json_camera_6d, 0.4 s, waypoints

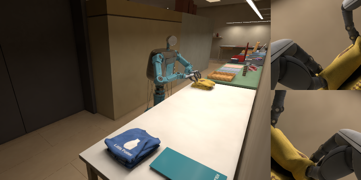R 719 -110 1834, 72 69 2, 63 -64 -44, 1, tips 15 35 125, 21 52 126, 1 50 126. L 792 -150 1936, 37 84 -39, -31 51 80, 2, tips 15 -33 125, 22 -50 126, 2 -50 127. Base. Camera 1413, -1 -94 -34
{"right": {"position": [0.719, -0.110, 1.834], "rotation": [0.294, -0.331, 0.897, 0.628, -0.640, -0.442], "gripper": 0.001, "thumb": [0.015, 0.035, 0.125], "index": [0.021, 0.052, 0.126], "middle": [0.001, 0.050, 0.126]}, "left": {"position": [0.792, -0.150, 1.936], "rotation": [-0.877, 0.175, -0.448, -0.310, 0.508, 0.804], "gripper": 0.002, "thumb": [0.015, -0.033, 0.125], "index": [0.022, -0.050, 0.126], "middle": [0.002, -0.050, 0.127]}, "base": [0.000, 0.000, 0.000]}

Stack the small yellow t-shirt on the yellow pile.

{"right": {"position": [0.709, -0.102, 1.843], "rotation": [0.295, -0.330, 0.897, 0.614, -0.653, -0.442], "gripper": 0.000, "thumb": [0.020, 0.070, 0.108], "index": [0.019, 0.030, 0.115], "middle": [0.005, 0.039, 0.119]}, "left": {"position": [0.784, -0.143, 1.945], "rotation": [-0.877, 0.175, -0.447, -0.309, 0.507, 0.804], "gripper": 0.000, "thumb": [0.019, -0.069, 0.108], "index": [0.018, -0.027, 0.114], "middle": [0.005, -0.037, 0.118]}, "base": [0.000, 0.000, 0.000]}
